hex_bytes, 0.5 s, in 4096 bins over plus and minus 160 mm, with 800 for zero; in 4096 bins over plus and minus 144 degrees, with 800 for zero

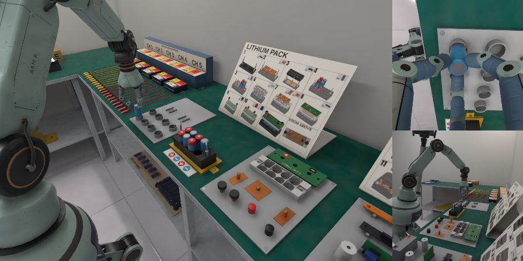R -269 422 816, 0 100 -1, 99 0 15, 21, tips 0 -18 147, 17 9 146, -16 9 147. Base. Camera 490, -3 57 82, 100 5 0

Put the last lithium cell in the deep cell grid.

7A3844480800800800F4480080080080680F809800800800800800800
